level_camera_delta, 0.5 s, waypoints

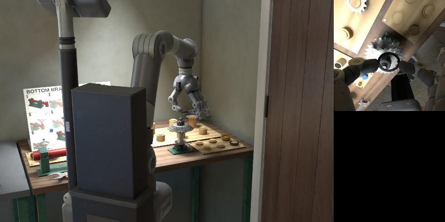R 82 511 1837, 1 100 1, 81 0 -59, 36, tips 0 -32 158, 30 96 176, 0 27 160, -30 95 176. Base. Camera 683, 0 26 96, 100 1 0

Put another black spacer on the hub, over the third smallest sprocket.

R477518486499495500485t500504498i500500500m500493497r500500500 B500500500
